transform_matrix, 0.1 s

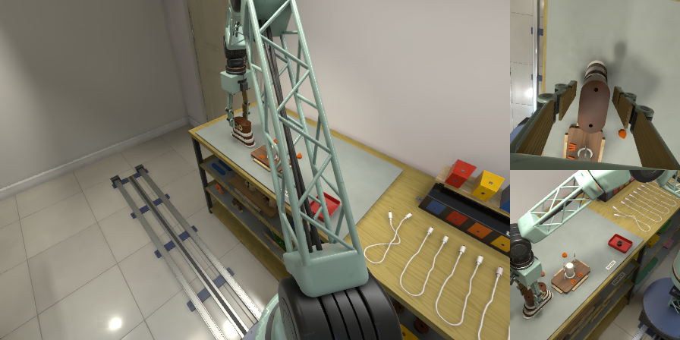R 839 -475 132, 0 0 -100, 0 -100 0, 75. Camera 40 154 727, 53 -50 -68, -68 -73 0
matrix: 1.000 0.001 -0.001 0.839 0.001 -1.000 0.001 -0.475 -0.001 -0.001 -1.000 0.132; gripper: 0.075

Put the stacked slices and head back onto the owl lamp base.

matrix: 1.000 0.001 0.002 0.839 0.001 -1.000 -0.001 -0.475 0.002 0.001 -1.000 0.090
